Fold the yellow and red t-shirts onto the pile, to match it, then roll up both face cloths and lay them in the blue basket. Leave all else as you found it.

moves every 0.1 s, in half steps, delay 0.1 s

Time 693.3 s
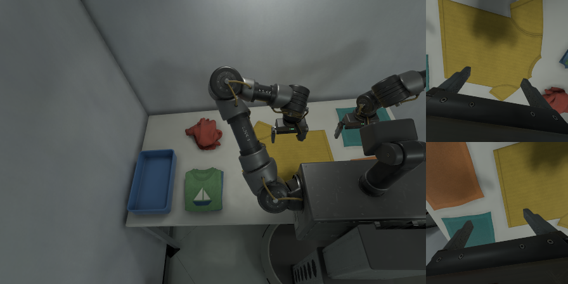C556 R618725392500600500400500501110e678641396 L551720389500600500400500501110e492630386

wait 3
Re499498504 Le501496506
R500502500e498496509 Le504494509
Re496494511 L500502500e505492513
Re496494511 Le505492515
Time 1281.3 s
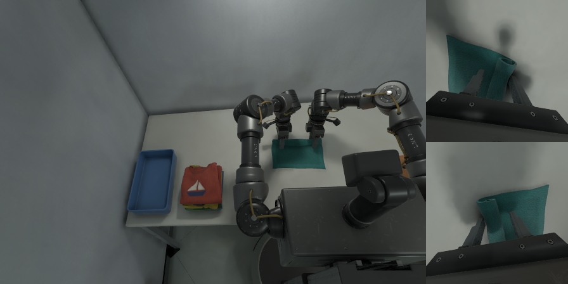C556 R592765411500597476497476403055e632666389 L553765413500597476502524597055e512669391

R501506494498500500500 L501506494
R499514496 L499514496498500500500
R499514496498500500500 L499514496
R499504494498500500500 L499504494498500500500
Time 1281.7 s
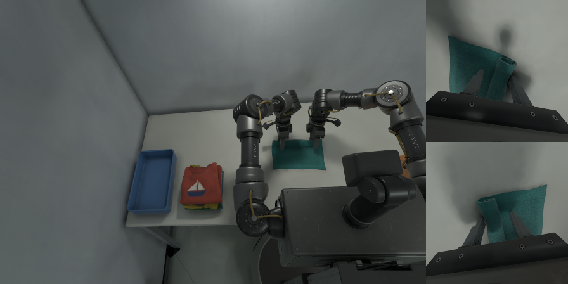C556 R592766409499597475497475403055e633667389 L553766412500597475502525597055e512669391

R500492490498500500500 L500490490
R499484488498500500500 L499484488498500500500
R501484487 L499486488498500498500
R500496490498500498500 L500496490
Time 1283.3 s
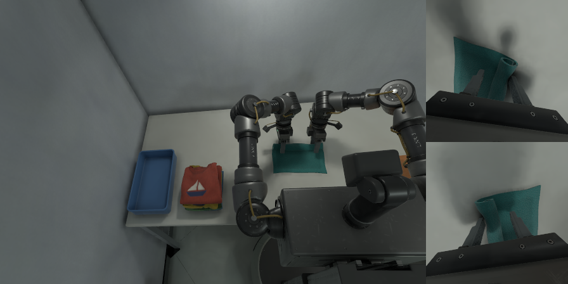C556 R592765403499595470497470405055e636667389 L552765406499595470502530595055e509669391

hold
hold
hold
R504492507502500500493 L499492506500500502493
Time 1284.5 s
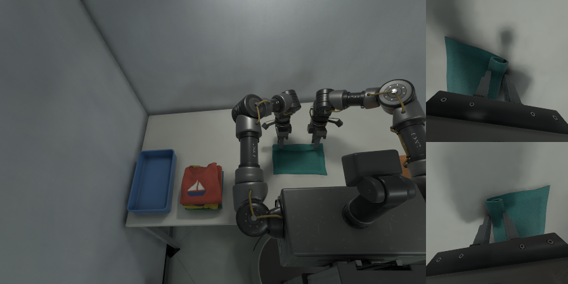C556 R593764407500596473497473404027e636666389 L551764410498596473503527596027e510668391

R500518500508500500500e506504501 L500518502508500500500
R500516500506500501500e500500500 L500516500506500499500
R500514500504500501496e500500500 L500514500504500499496
Re498502500 L500508498
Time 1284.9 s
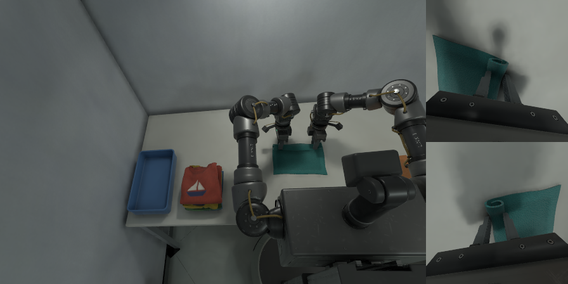C556 R593767408500598481497481402027e637666389 L551767411499598481503519598027e508670391

R500504498500500500492 L499504496500500500492
R501502496
R501504496498500498495 L499504496498500500496
R501504494496500499500 L499504496496500501500
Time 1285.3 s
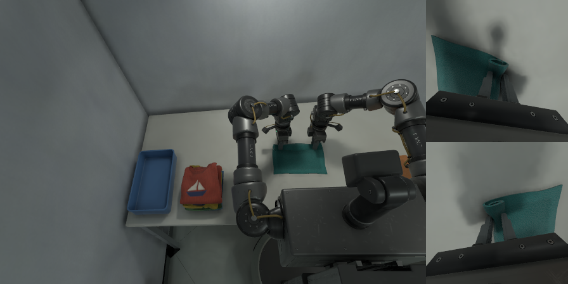C556 R593768408499598482497482402020e637666389 L551768410499598482503518598020e507670391

R501504494496500499495 L499504494496500501495
R501504494494500501500 L499504494494500501500
R501506494494500501495 L498506492492500500495
R501506494492500500500 L499506494492500500500
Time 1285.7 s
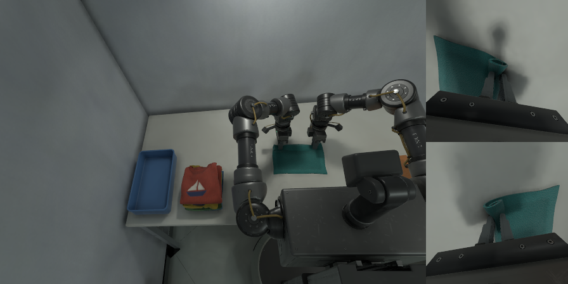C556 R593768407500598480497480402014e637666389 L551768410499598480503520598014e508670391

R501506494492498500495 L499506494492500500497
R499506496492498500500 L497506496494500501500
hold
L498506498
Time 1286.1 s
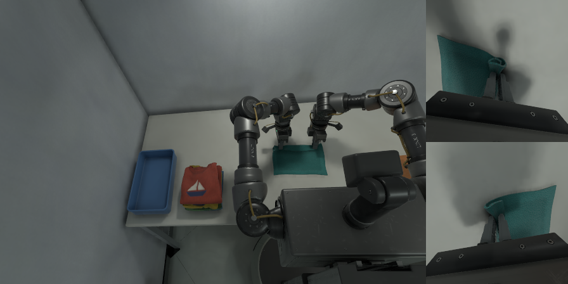C556 R593767406499597476497476403008e636667389 L552768409499597475503525597008e509671391

L498506498498500500500
hold
hold
hold
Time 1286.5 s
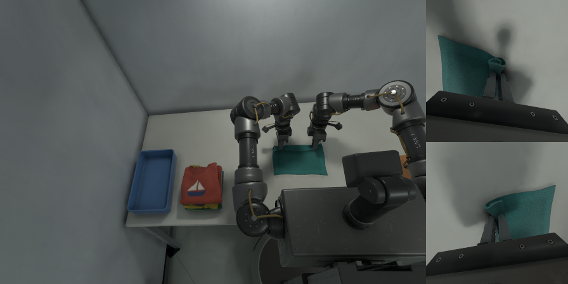C556 R593767406499597475497475403008e636667389 L552768409499597474503526597007e509671391

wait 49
R502500502 L496498503
R501490504 L495488507500500502500
R502484510500502500500 L494482509502500502500
R501480514502502500500 L497478513504500501500
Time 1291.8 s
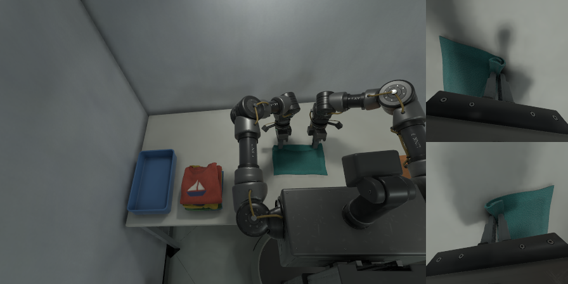C556 R593766406499597475498475403007e636666389 L551766410499597475503525597007e509670391

R502478518508502498500 L497476517508500500500
R500476520512500499500 L501476522512500499500e501474496
R503478522514500499500 L501480522514500499500
R503482524516500499500 L501484522516500499500
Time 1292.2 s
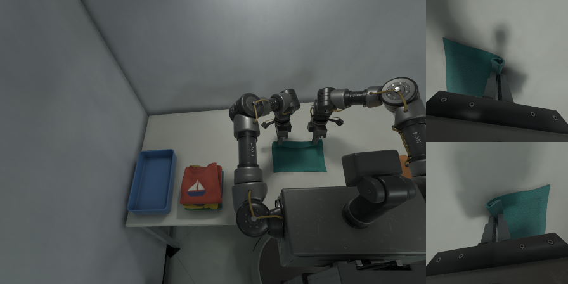C556 R593762410499598480497480402007e636663388 L551762413499598481503519598006e508666390

R502492520520500500500 L500492520520500500500
R500494518527500501500 L500496518526500499500
R499496516531500502500 L499496516530500498500
R501496514531500500500 L501496514530500498500
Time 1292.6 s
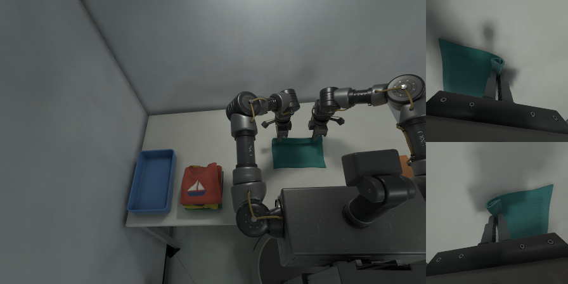C556 R594760414500600495496495400007e639660387 L551760417500600496503504600006e506663389

R501498512531500500500 L501496512530500498500
R501498512531500500500 L501498512530500498500
R500500508533498501500 L500500508532500497500
R501502504533498501500 L499502504534502497500
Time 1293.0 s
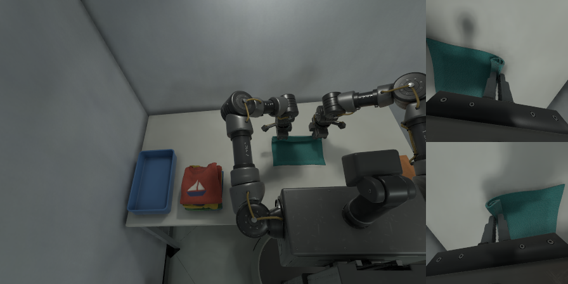C556 R594759417499599516497516401007e642658387 L551759420501599516503483599006e501661389

R500504500533498501500 L500502500534502495500e491496498
R500504498535500501500e492496500 L500504498534502495500
R499504496535500501500 L499504496534500497500
R501504494535498501500 L499504494534500497500
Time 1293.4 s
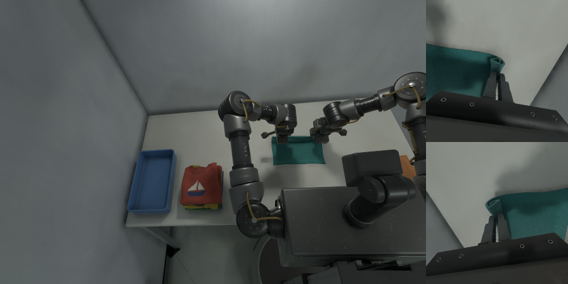C556 R594760417498592539497539408007e643657386 L551760420504592539503461592006e498660388

R501504494535498501500 L499504494534502497500
R501504496535498501500 L499504496534502497500
R501504496535500501500 L499504496534502497500
R501504494535500501500 L499504494536500498500
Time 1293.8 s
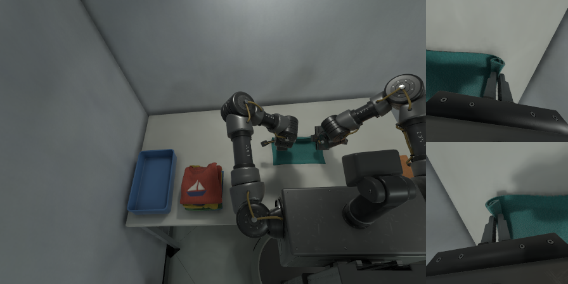C556 R594761416497580559498559419007e637659387 L551761419507580559502441581006e501663389

R500504492537498500500 L498504492536500498500
R500502492535498499500 L500504492534502497500e584524501
R499500494522498499500 L501502494522502497500e563518499
hold
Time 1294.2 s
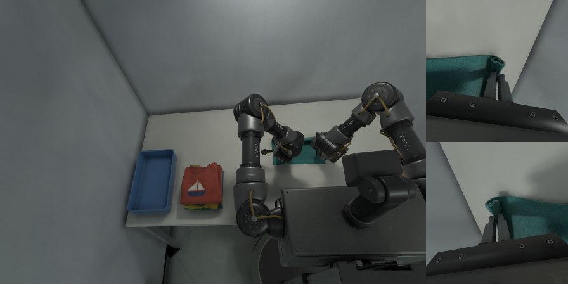C556 R594761414496565576498576435006e623665387 L551762417509565576502424565006e513667390

hold
hold
hold
R500500500
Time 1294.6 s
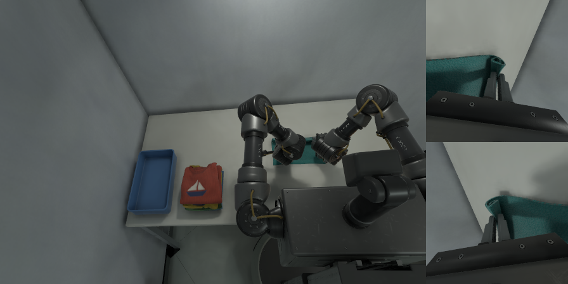C556 R594761414496563577498577436006e619666387 L551762417509563577502423563006e516668390

R500502500 L502500500
R500506500502500500500 L502504500
R500510500 L504508499502500502500
R500510498 L502510498
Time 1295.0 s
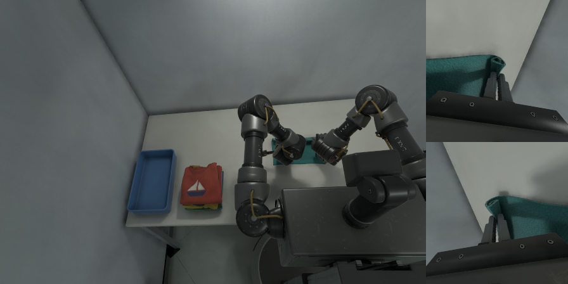C556 R594762414496563578498578437006e618666387 L551762417509563577502423563006e517669390

R499508496 L501508496
R501506494 L499506494
R500506492 L500506490
R500506490 L499506488
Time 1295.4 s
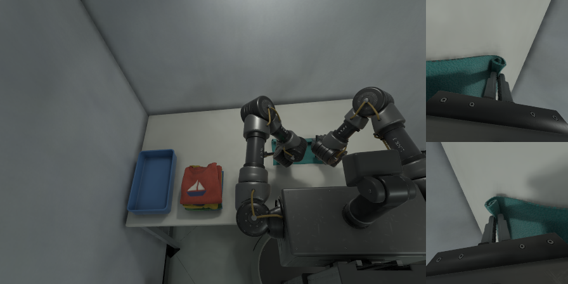C556 R593764414496563578498578437006e617668387 L551764416508563578502422563006e519671390

R499506488 L501506487
R499504488 L500504490
R499504486 L499504488
R499502486 L499502488e523494495
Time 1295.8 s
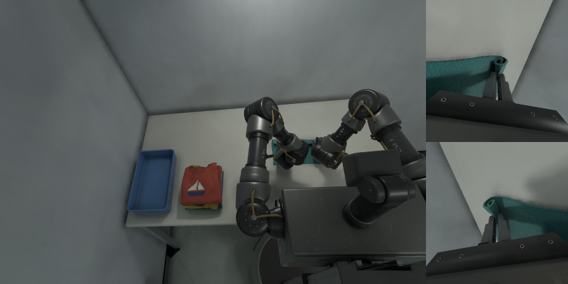C556 R593765411496563578498578437007e614670387 L551764414508562578502422563006e522672390

R500502490 L500502490e525494495
L501500494500500500500e517490494
Le504498499
hold
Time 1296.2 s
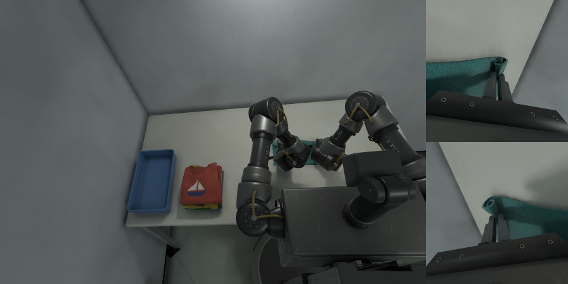C556 R593765410496563578498578437007e611671386 L552765412509563578502422563006e527671389

hold
R500502498
hold
L498498502500500500503
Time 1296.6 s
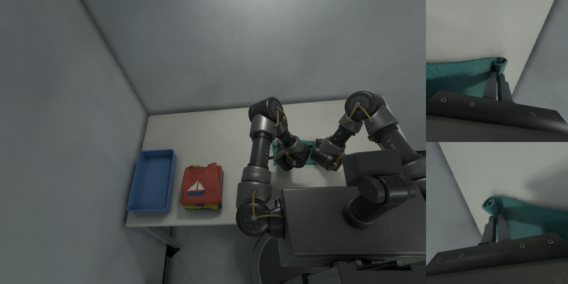C556 R593765410496563578498578437007e611671386 L551765412509563578502422563006e526671389

L499496504
L497494507498500498509
L499494504
L499492504498502498507
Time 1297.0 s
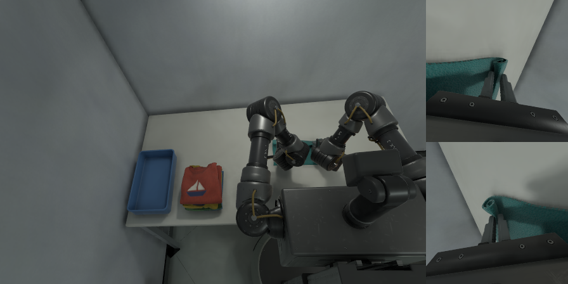C556 R593765410496563578498578437006e611671386 L551764413509563577502423563015e525670389

L500494500
L497494496496500501500
L499498486490500500500
L500498480484500501500
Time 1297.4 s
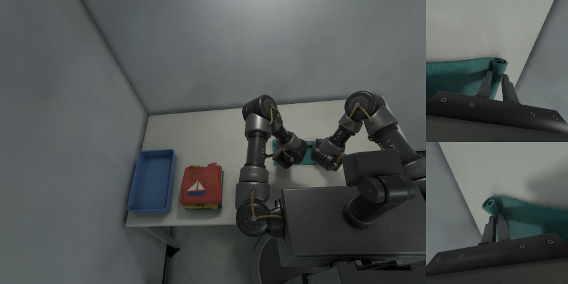C556 R593765410496563578498578437006e611671386 L551763413509565576502424565022e521669390

L499498478482500502500
L498494480480498502503
L499488486476498501500
L501482494474498501504e441462494
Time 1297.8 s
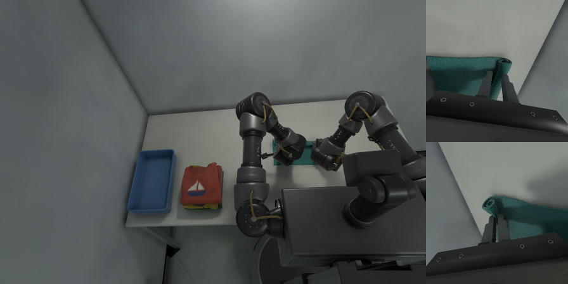C556 R593765410496563578498578437006e611671386 L551762409508574567502433574022e515665390

L500478498472500502500e445460489
L500480500470500504500e451466490
L500484502466500503500
L502488508464498504500
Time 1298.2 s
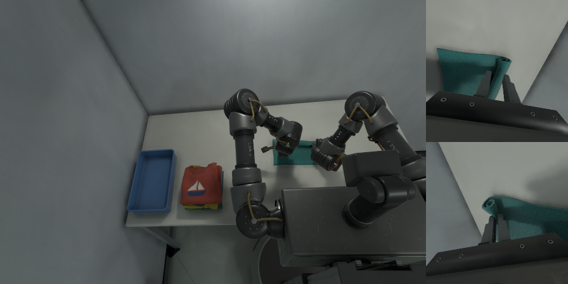C556 R593765410496563578498578437006e611671386 L551758409506586551503449586026e504658388

L501492512462498504500
L501494516462498504503
L501494516462498504500
L501498514464500504500
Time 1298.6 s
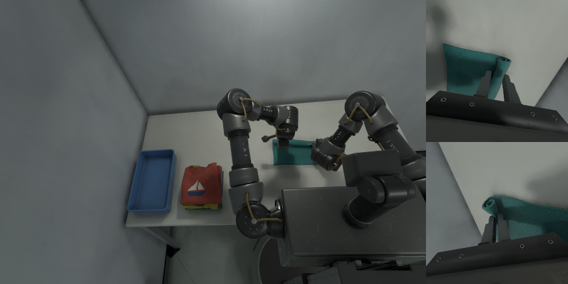C556 R593765410496563578498578437006e611671386 L551757411504596528503472596027e498656387

L501502514466500503500
L501504514468500503500
L501506512468500503500
L501508512468500503500
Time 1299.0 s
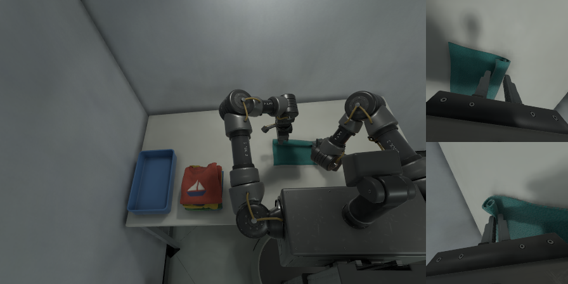C556 R593765410496563578498578437006e611671386 L551757414502600507503493600029e500658388

L501512512468500505500
L502510510474500503500
hold
hold
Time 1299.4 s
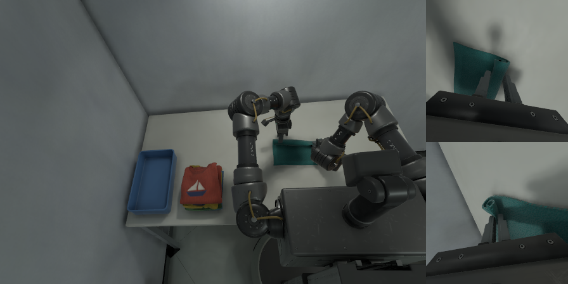C556 R593765410496563578498578437006e611671386 L551759416500599485503515599029e508663389

hold
hold
hold
L502510510496500499500
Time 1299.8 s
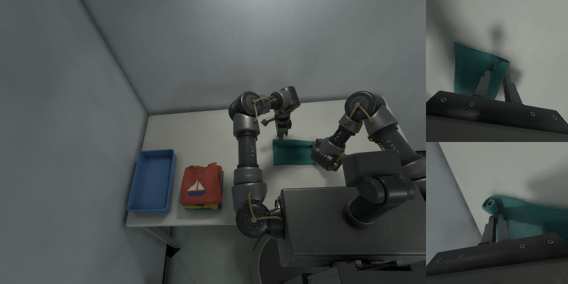C556 R593765410496563578498578437006e611671386 L551759416500599485503515599029e508663389

L503520516492500500500
L501528516490500500500
L501526512490500502500
L501524506
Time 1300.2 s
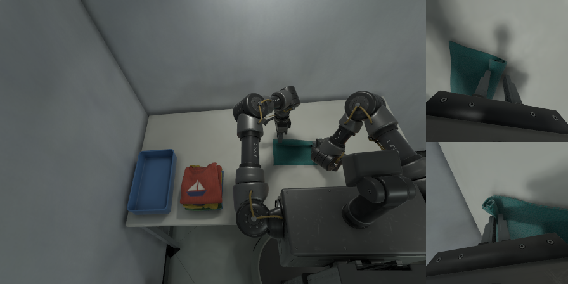C556 R593765410496563578498578437006e611671386 L551763419500598479503521598029e512667390

L502524500498500500497
L499522496e500512502
L498518498500500500496e498502500
L500510498e498502500
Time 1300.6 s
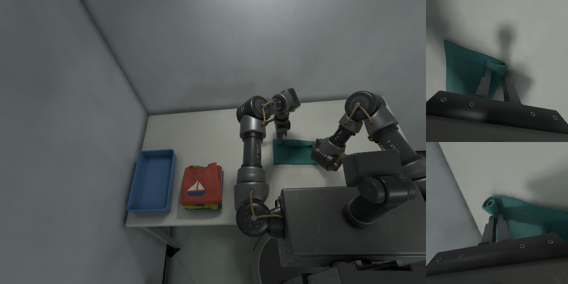C556 R593765410496563578498578437006e611671386 L552767419499597477503523597022e515671391

L501504496500500500496e498502500
L499504496
L499504496498500498494
L499504494496500499500
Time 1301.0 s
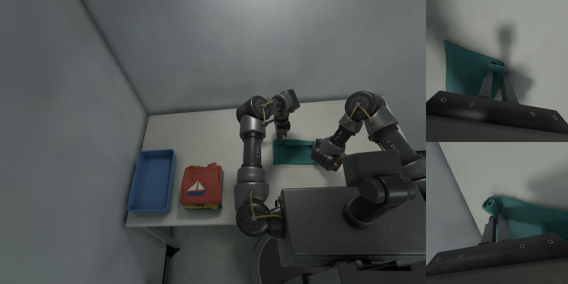C556 R593765410496563578498578437006e611671386 L551768418499597477503523597016e515671391

L501504494494500501494
L501504494494500501500
L499506494494500501495
hold
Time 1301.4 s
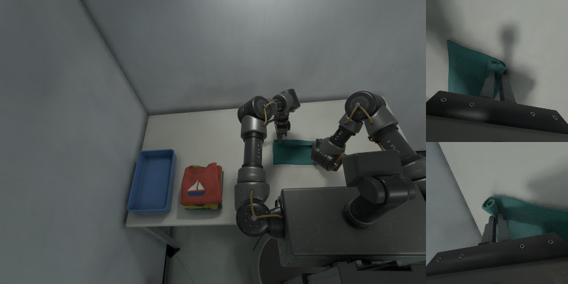C556 R593765410496563578498578437006e611671386 L552767418500597474503526596008e516671391

hold
L500504498
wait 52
R501498504500500502505 L499500494502500500500
R502496508498500502508 L498496492
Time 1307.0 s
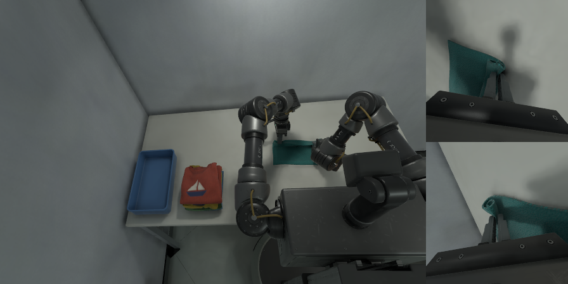C556 R593765410496563578498578437006e611671386 L552768417499596473503527596007e517671391

R502494508 L498492490504500499500
R501494504498500500514 L498492492504500501500
R500494502 L499492494506500501500
R500494500498500498500
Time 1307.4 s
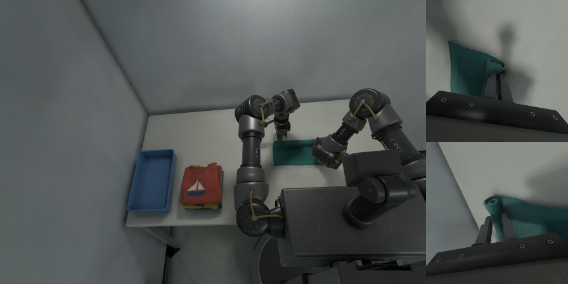C556 R594764411495563577497577436022e614669387 L551766416499597475503525597006e514670391

R500496492492500500500
R500498482486500501500
R501498475484500501500
R501496475482500500503 L500500498502500500500
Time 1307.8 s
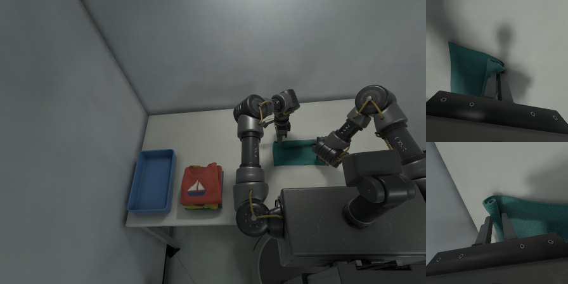C556 R594763409495568573497573432022e618667387 L551766416499597477503523597006e513669390

R501488484477502499500 L500500498
R500482490473502499504
R499478496471502500500
R500476498471500500500
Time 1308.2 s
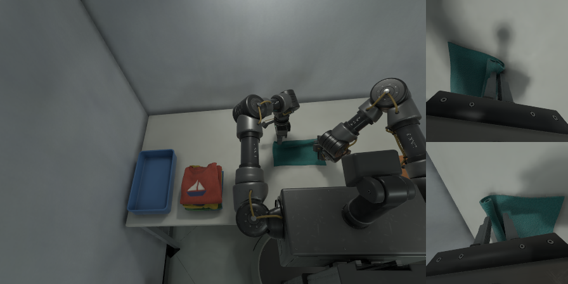C556 R594761406496579562497561421026e628661387 L551766415500597478503522597006e512669390

R500480502469500498500
R501486506465500499500
R501490512463502498500
R500492518463502498503
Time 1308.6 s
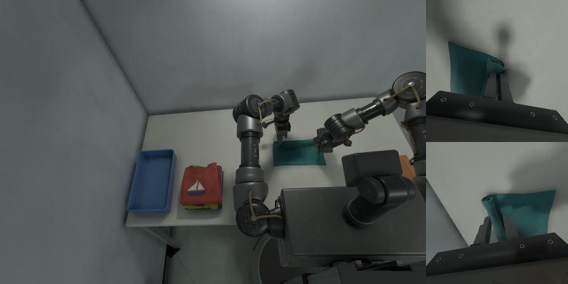C556 R594757406497590543497543410026e641656386 L551766415499597478503522597006e512669390

R500494520463502498500
R500496518463502500500e510502500
R501500516465500499500e500506502
R501502516467500499500e491510504
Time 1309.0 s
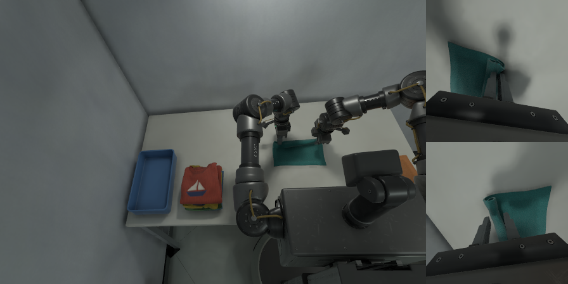C556 R594756410499598519496519402029e646656386 L551766415499597478503522597006e512669390

R501506514467500499500e483516506 L500500500
R499508515467500501500e475518507
R501510512467500501500
R501512512471500500500
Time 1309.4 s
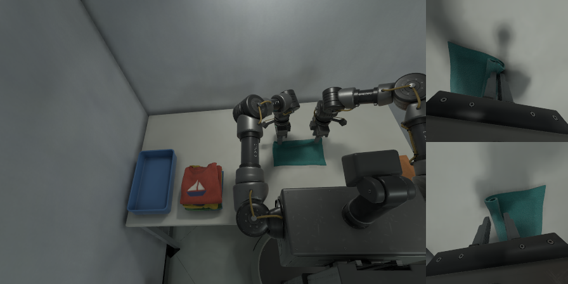C556 R594757413499600496497496400029e643659387 L551766415499597478503522597006e512669390

R500510508482500500500
R499504504492500500500
hold
hold
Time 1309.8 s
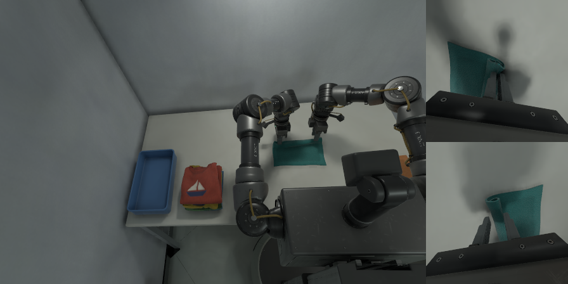C556 R594759415499599484497484401029e637662388 L551766415499597477503523597006e512669390

hold
hold
R500510502498500498500
R499522504494500499500
R499528504490500500500
